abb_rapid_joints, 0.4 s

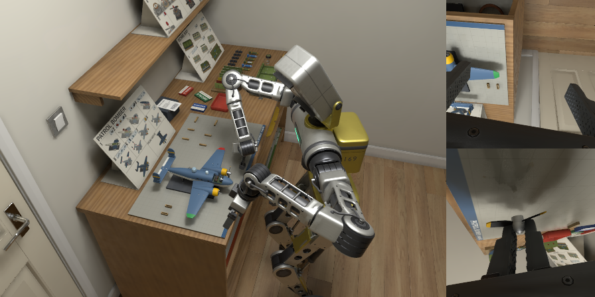R joints 100 23 -138 126 -99 98 12, 288 -276 48, 2 -76 -65, 100 2 0, 12. L joints -8 107 29 128 111 -76 15, 359 281 271, 29 -17 -94, 50 86 0, 110. Torso joints 388. Base. Camera 400 1031 1228, -1 -74 -67, -100 4 -3
T_ROB_R: MoveAbsJ [100.1,23.1,-138.3,125.9,-99.4,97.8,11.9], vmax, fine, tool0;
T_ROB_R: g_MoveTo 11.5;
T_ROB_L: MoveAbsJ [-8.2,106.9,28.8,127.8,110.7,-75.7,14.6], vmax, fine, tool0;
T_ROB_L: g_MoveTo 110.0;
Set_torso [388.5];
Set_base [0.0,0.0,0.0];

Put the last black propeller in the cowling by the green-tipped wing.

T_ROB_R: MoveAbsJ [105.7,30.9,-123.1,122.3,-82.0,92.0,17.6], vmax, fine, tool0;
T_ROB_R: g_MoveTo 0.0;
